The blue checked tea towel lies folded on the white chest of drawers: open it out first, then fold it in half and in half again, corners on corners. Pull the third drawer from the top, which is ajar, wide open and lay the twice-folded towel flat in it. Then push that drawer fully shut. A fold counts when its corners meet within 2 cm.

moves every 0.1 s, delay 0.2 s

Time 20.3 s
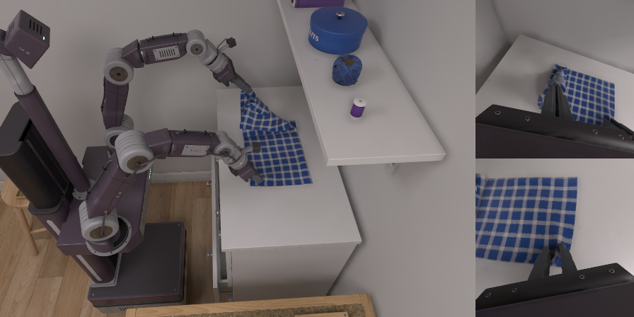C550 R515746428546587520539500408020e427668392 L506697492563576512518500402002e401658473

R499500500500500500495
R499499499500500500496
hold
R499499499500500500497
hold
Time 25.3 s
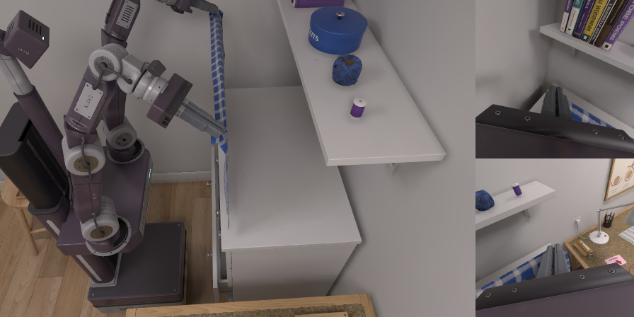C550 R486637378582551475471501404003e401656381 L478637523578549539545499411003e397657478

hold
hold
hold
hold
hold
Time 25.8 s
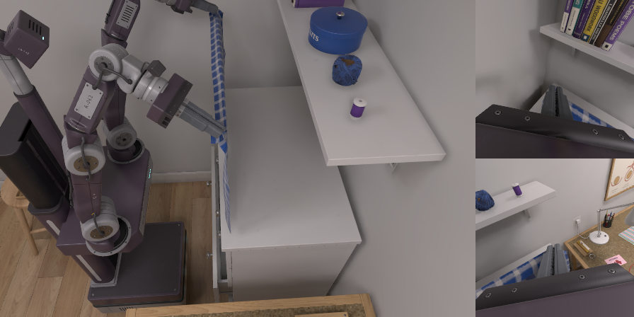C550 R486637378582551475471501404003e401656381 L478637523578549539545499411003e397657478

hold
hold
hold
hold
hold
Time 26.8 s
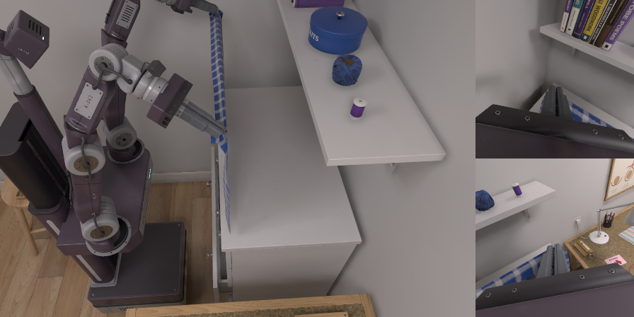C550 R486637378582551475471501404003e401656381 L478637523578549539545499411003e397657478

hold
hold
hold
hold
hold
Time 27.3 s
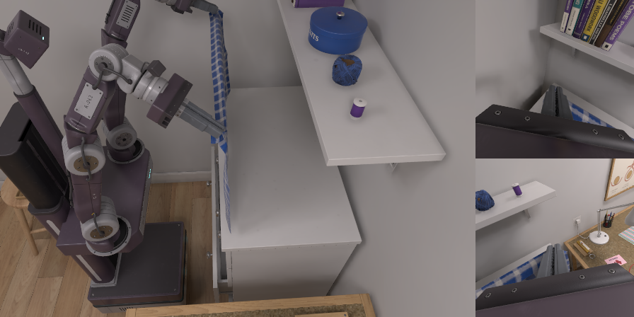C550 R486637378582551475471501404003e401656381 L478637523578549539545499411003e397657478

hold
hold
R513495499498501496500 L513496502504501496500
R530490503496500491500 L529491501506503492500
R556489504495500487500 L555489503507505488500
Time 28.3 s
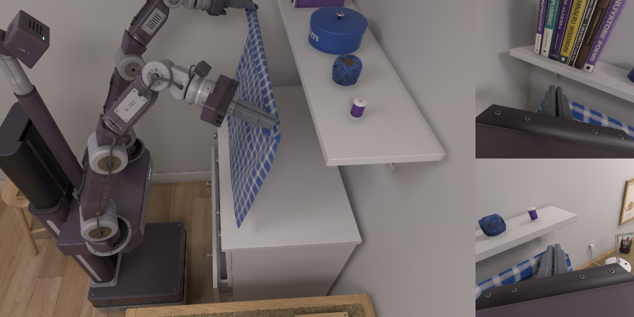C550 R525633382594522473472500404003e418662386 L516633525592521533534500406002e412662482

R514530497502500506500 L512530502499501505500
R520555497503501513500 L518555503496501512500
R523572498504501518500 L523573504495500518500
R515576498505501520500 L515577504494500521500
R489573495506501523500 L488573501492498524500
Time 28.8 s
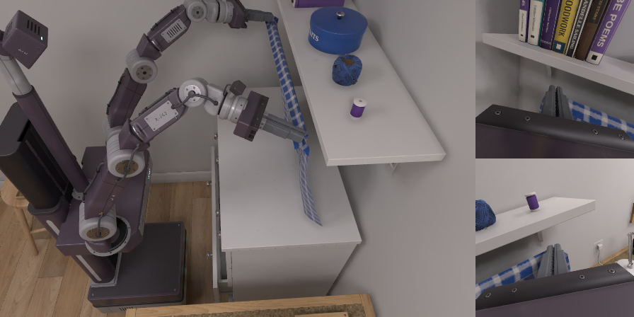C550 R536649382591531474472500404003e424665386 L527648525591529530531499405002e416665484

R465567493507501524500 L464567500492497526500
R455553493505501518500 L455553499494497519500
R458543494503501510500 L458543499497497511500
R462539494501501506500 L462539499499497506500
R461542494501501506500 L460542499499496506500
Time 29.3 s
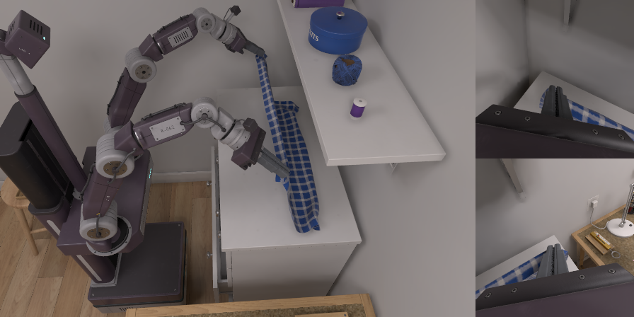C550 R526681381576562478472501404003e418662383 L517681525574562526534499406002e415664483

R453550494501501507500 L452550498499495507500
R447558493501501508500 L446557498498495508500
R445561493502501509500 L445561498497495508500
R448562493502501509500 L448562499497495508500
R453562494502501509500 L453562499497494508500
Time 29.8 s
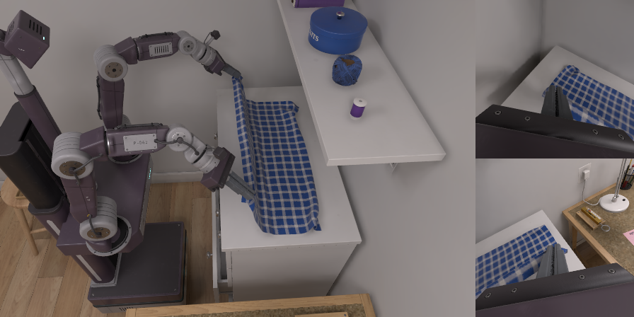C550 R503706380569569480472501404003e396656378 L494706524566570528540499408002e395656475

R457561495502501511500 L456560499497494510500
R458555495503501514500 L457554499495494513500
R458546494504501517500 L458545500493494516500
R457535493505502519500 L458534500491493517500
R459524494505501519500 L459524500491494517500
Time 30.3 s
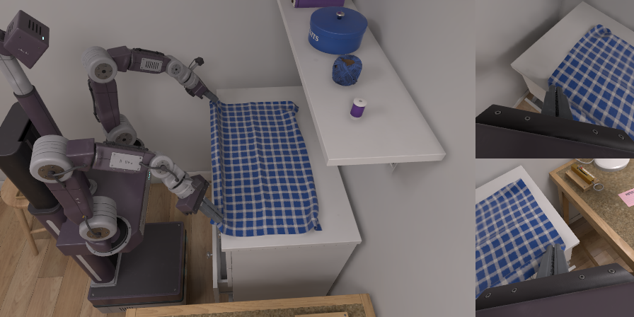C550 R480736378556582484471501404003e385655375 L471736523551582527548499412002e387655472

R464515495504501518500 L463514500492496515500
R472509497503501514500 L471508500494497512500
R485505497 L484504501
R495502497500500503500
hold
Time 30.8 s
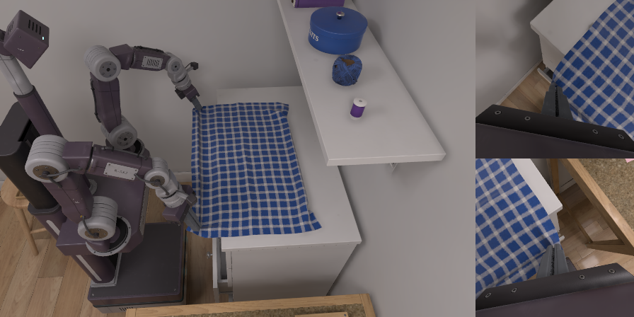C550 R462745377531595491470501405003e383655375 L453745522527595516555499417002e389656474

R499501498 L500501501501500501500
hold
hold
L499500501
R497501497499501501500 L497500501501500501500
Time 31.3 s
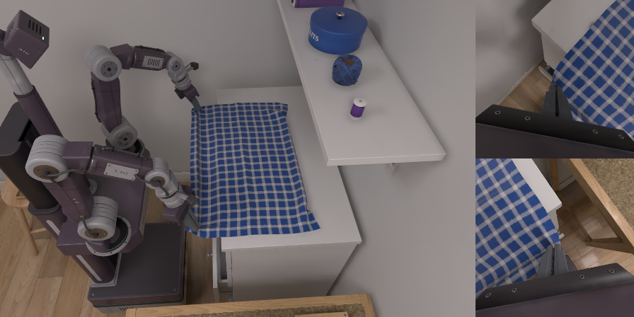C550 R462745377530595491470501404003e384655375 L453745522526595516555499417002e389656474

R493502497500501503500 L493501501500500502500
R488502497501501505500 L488502501498500505500
R481503496502500508500 L481503500496500508500
R478503496502500509500 L478503500496500508500
R481503497501501508500 L481502500497500507500
R487502497501501506500 L487501501498500505500
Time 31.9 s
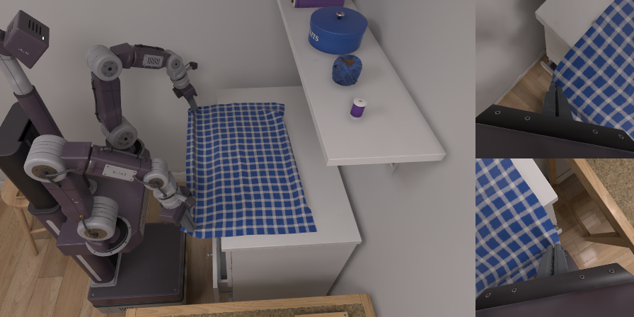C550 R456745376522597494470501405003e382656375 L447745522519598511555499417002e390656475

R494501497
L498501501
hold
hold
hold
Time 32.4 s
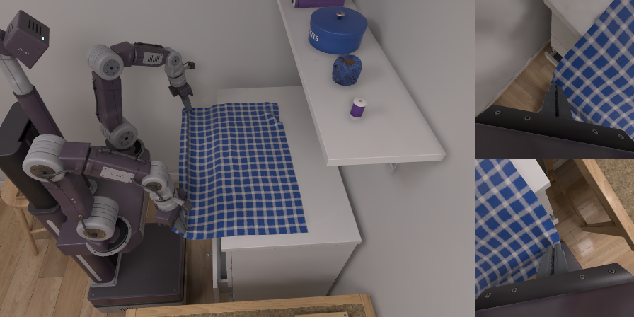C550 R452746376515599496469501405003e382656375 L443746522514599508556499417002e390656476

hold
R508499502499499499500 L503501501502502500500
R518497507498498497500 L507503501503504498500
R530495513497496494500 L512504501503506497500
R538493518498494492500 L516505500503507496500
R542492520498494492500 L517505500503508495500
R543492521498494492500 L517506499503508494500
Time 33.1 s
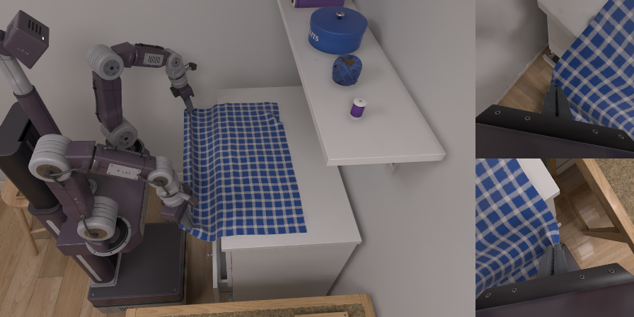C550 R459744379519598494473500404002e387655375 L445747522516598509551500414002e391656476

R541496521499493492500 L516510499503509494500
R538500520500493492500 L515516498503509494500
R532505516500494493500 L513521499503510493500
R524509512500495495500 L511524499502510493500
R513512506500497497500 L509524499502509494500
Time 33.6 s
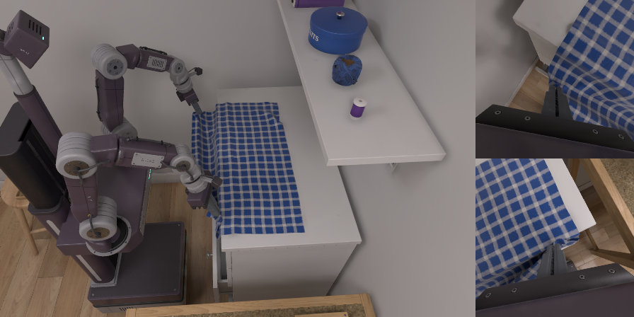C550 R482742391534594495485500401002e402656379 L455753522529595511536500407002e394657478

R505512502 L509524499502509495500
R500509500 L509524500501508495500
R499506500 L509525501501507496500
L510526502501507496500
R499504499 L510526501501506496500
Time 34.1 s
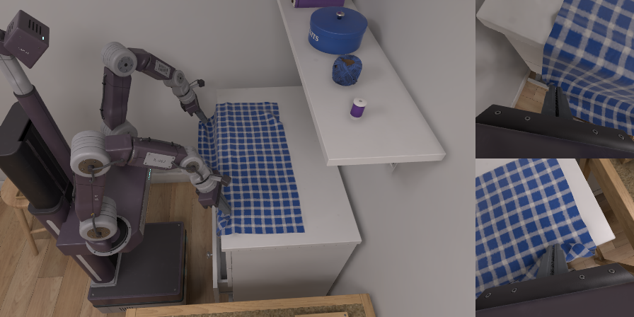C550 R487746393538593496489500401003e406657380 L460765522539592508522500402002e400659484

L508521501501505497500
L505514501501504498500
L503506500501502498500
hold
L500499499
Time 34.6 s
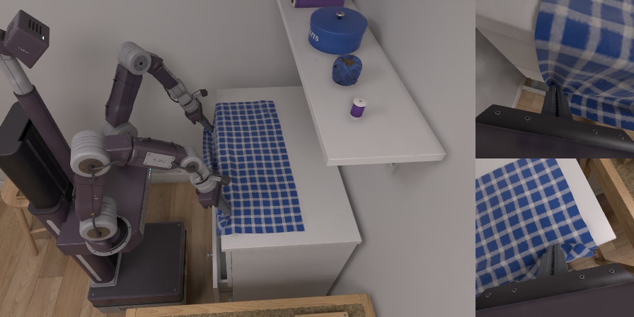C550 R487746393538592496489500401003e406657380 L464778523545589505512500401002e409664494

hold
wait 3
L501499499
L502499499
hold
hold
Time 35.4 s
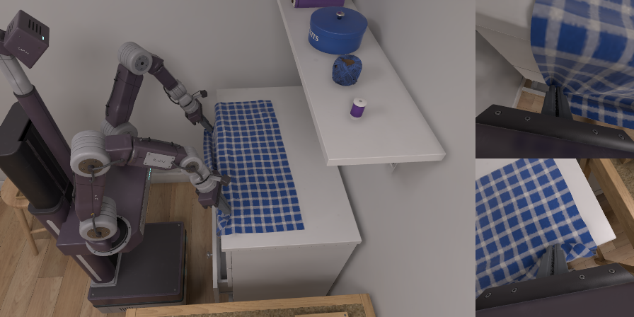C550 R487746393538592496489500401003e406657380 L465778523545589505512500401002e409664494

hold
L498491499500498501500
L497481499500496502500
L496471498499494504500
L495466498499492505500
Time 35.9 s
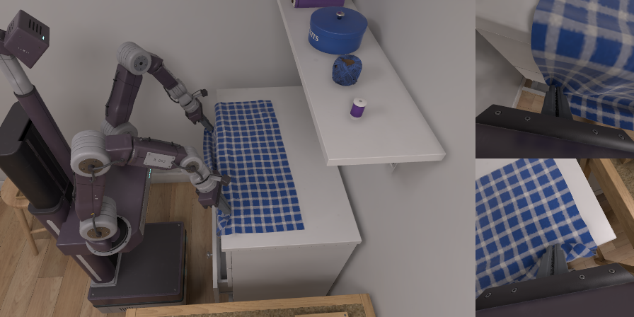C550 R487746393538592496489500401003e406657380 L464776523544589506514500401002e408664493

L496461500499490505500
L500457503499489504500
L504454506499489503500
L508453508500489501500
L514456508500489500500
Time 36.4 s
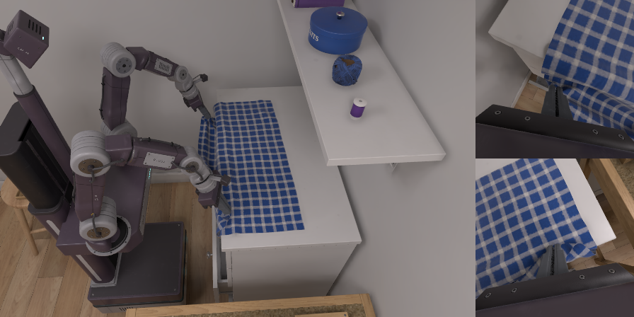C550 R487746393538592496489500401003e406657380 L463756523537592511529500404002e399658482

L520459508500489500500
R499503498500499501500 L528466507500491499500
R500501498500497501500 L534474507501493498500
R502495497500493500500 L536483505501496498500
R505489495500488500500 L534491502501498497500
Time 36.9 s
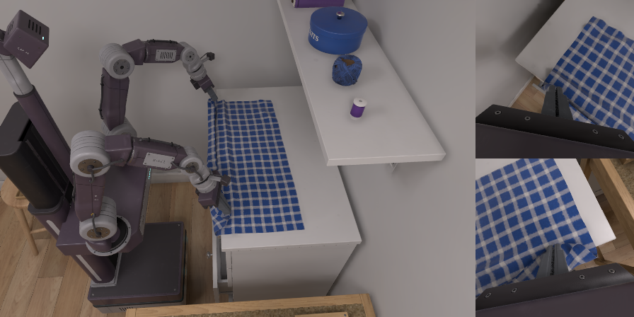C550 R487746393538592496490500401003e406657380 L473735528534592518546500411002e398657480

R509485494500485499500 L532497501502500497500
R513483494500486498500 L531501500502501497500
R523486492501491496500 L532504499502502496500
R536490490501498495500 L534507499502503495500
R542496490500502493500 L535511498502503495500
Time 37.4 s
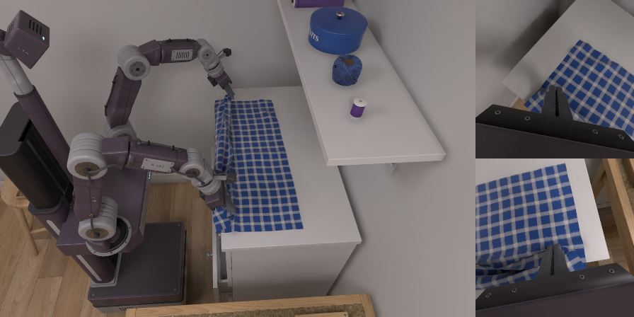C550 R493739391540592505511500401002e405657378 L491732529536591521548501412002e410662484

R542501491500503493500 L534514498502503495500
R535508494501503494500 L529517499502503495500
R526516496501502495500 L523520501502503496500
R515518498500501496500 L515520501502502497500
R508516499500500497500 L508516500501501498500
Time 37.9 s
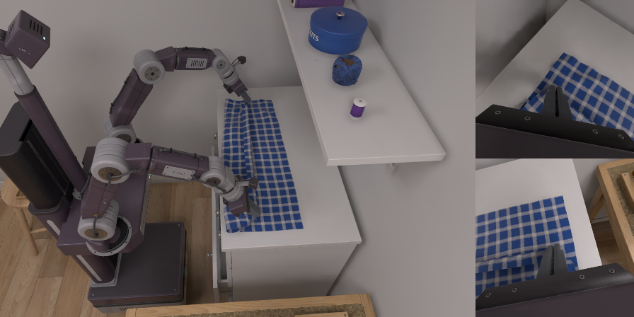C550 R513740387548587505509500400002e418661378 L509740528544587522543500410002e420668487

R506511499500500498500 L506510500
R507507499500501498500 L509505500500501499500
R512505499 L515503499501501498500
R517504499500501498500 L521503499501502498500
R517504498 L520503499501502498500
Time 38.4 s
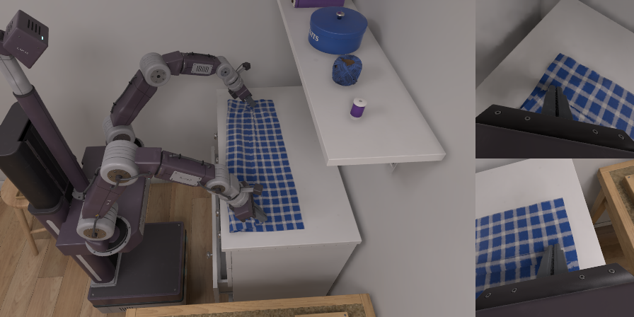C550 R518746386552585504508500400002e423664378 L514746529548585522541500409002e425672488

R513504498500500499500 L516503499
R508504499 L509503499
hold
hold
hold
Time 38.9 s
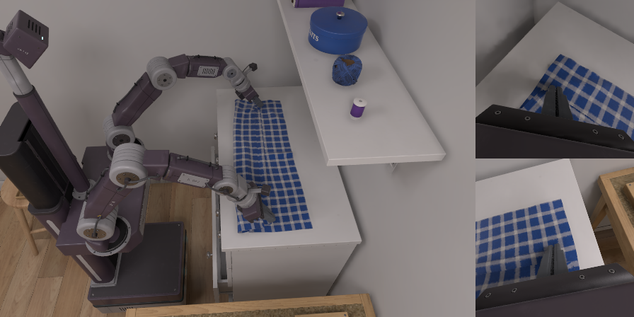C550 R524746386554584504508500400002e428667379 L522746528550584522540500408002e430676489

R503503499500501500500 L503503500500501500500
R506503499 L507503500
R513503498 L515502500501501499500
R520502497500501499500 L523501500502501497500
R526502497500501498500 L529501499502502495500
R529502497500501497500 L532501499502502493500
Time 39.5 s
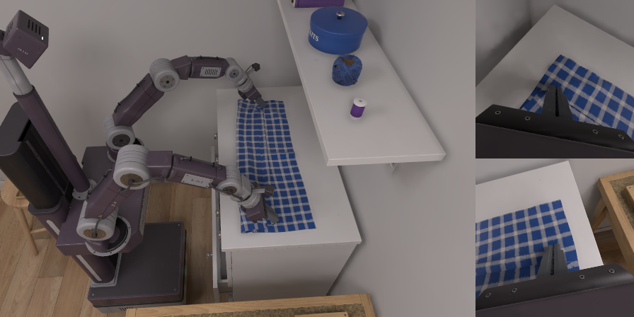C550 R528746385555584504507500400002e430668379 L526745528552583521538500408002e432678489

R530502497500501496500 L533501499503502493500
R530502497500501496500 L533501499503502492500
R530502497500501496500 L533501499503502492500
R529502497500501496500 L532502499503502492500
R527502498500501496500 L530502500504502492500
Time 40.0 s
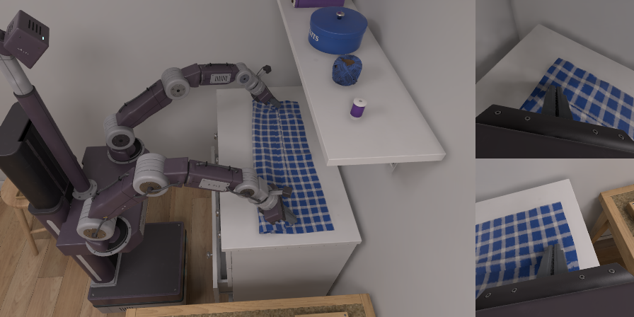C550 R543745384559580503506500400002e440676379 L542745527562575523535500406002e440688490

R525501498501501496500 L527501500503502492500
R518498498 L519497500502502494500
R510492497500501498500 L510492500502501497500
R501478497499501497500 L498478500
R494464497 L487464499500499500500
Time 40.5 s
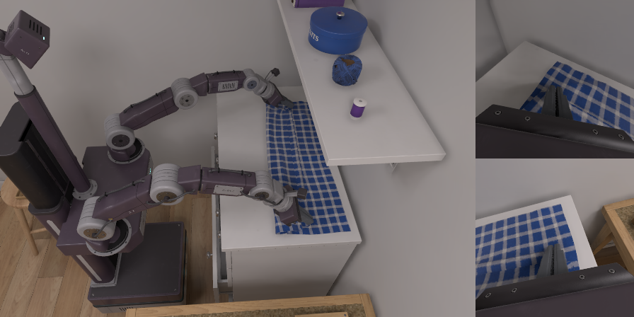C550 R555745384563577504505501400002e448686378 L556744526571567523531500405002e446699490

R488455497500500497500 L480454499
R487452496 L478452499
R486451496500501498500 L478451499501499500500
R485450496500501497500 L477451499
R483450496500501497500 L475450499501498499500
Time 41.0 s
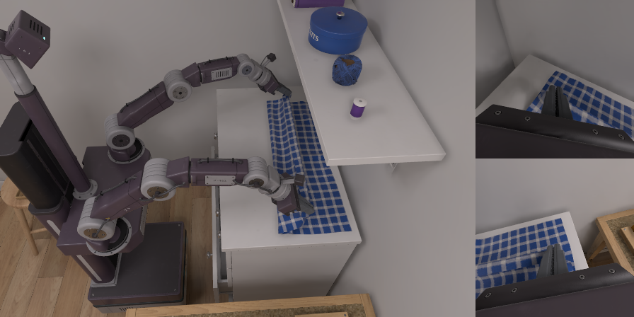C550 R552725383567574503505500400002e444680378 L549725525571566524532500405002e442689489

R482450495500501498500 L473450499
R479456495 L471456498500498500500
R476467495 L469467499499498502500
R470488495499501501500 L464488499498498505500
R463509495499501503500 L458509499497498509500
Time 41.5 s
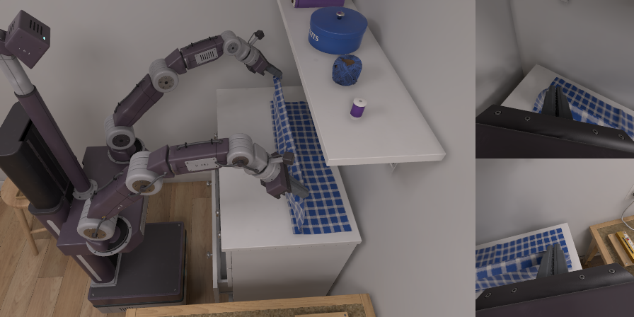C550 R543701381569572503504501400002e436673377 L536701524571565526534500406002e431676486

R460525495499501505500 L456525499497497511500
R460534495499501507500 L457534499497497511500
R462540495499501508500 L461539499497497510500
R464542496499501509500 L463542499497497509500
R465543496500500510500 L464543499497497509500
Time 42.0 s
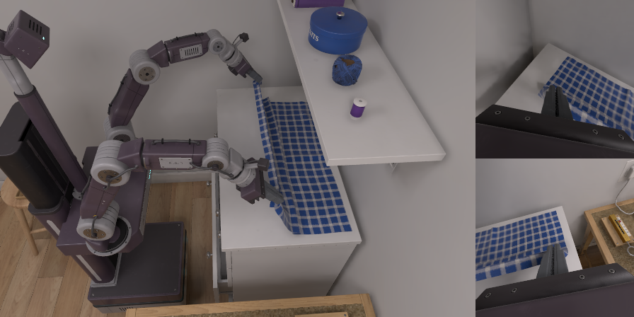C550 R525710380564577502503500400002e419662377 L516710523560577524538500407002e418666483

R465542496500500510500 L464542499496497509500
R463539495499501510500 L463538499496497509500
R461535496499501510500 L461534499496497509500
R462528496499501511500 L462528499497496510500
R464522496499501511500 L464522499497496510500
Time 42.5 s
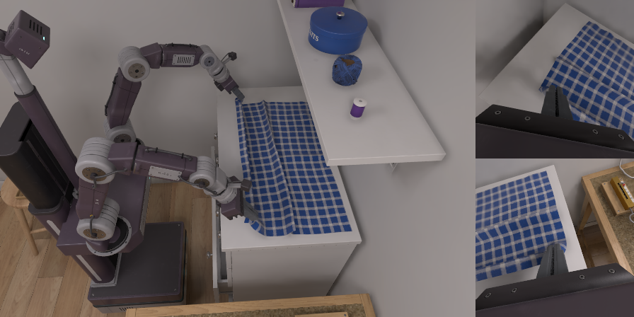C550 R507732378551586502503501400002e411659376 L498732522546586521542499409002e410661482

R467518496499500510500 L467517500496496509500
R470516496499500509500 L470515500496497508500
R477513497499501508500 L477511500497498506500
R484509497499501506500 L484508500498498505500
R491504498 L491504500
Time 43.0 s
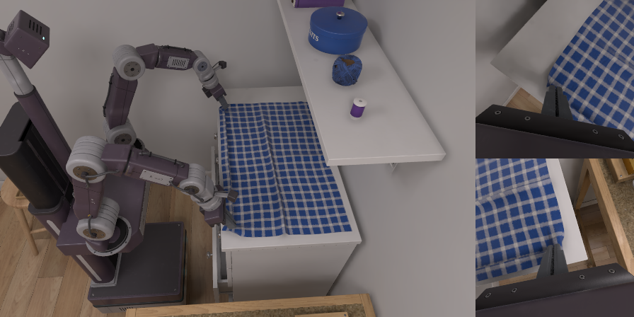C550 R490743377535594501502501400002e406657376 L481743522531594516548499412002e406660482

hold
hold
L498498501
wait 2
R499500498500500500540 L499499501501500500540
R499500498500500500540 L499499501501500500540
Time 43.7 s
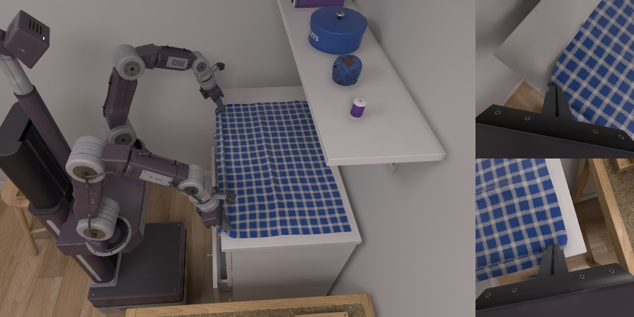C550 R488744377533595501502500400002e406657376 L479745521529595515549500413002e406660482

R499500498499500500540 L499499500501500500540
R498499500499500500539 L499499500500500500540
L499499500500500500538
R499499500
R499499499 L499498499
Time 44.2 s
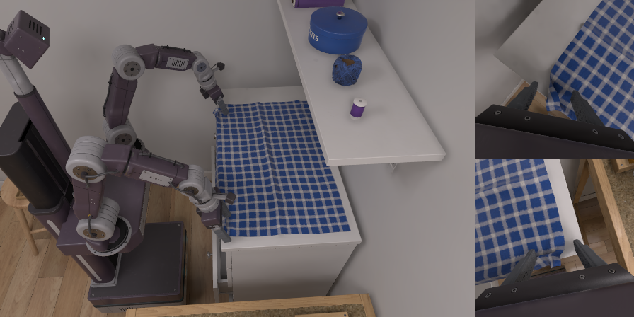C550 R488744377533595500502500400080e406657376 L479744522529594516548500413080e406660482

R499493499 L499492499
R499484500 L498484499
R495472500 L495472499
R491464499 L492464499
R490466499 L490465499
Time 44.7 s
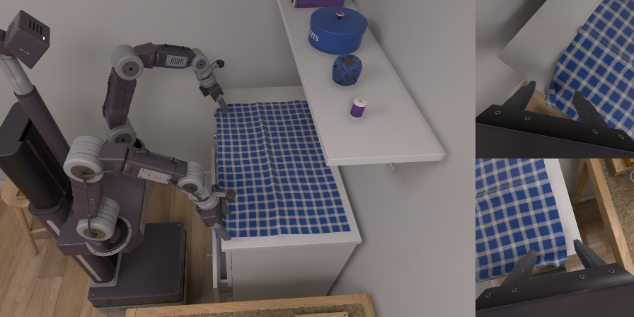C550 R487740377532595500502500400080e405657376 L478740522529594516548500413080e405660481

R492474499 L491473499
R495486499 L495486500
hold
R500500500
hold
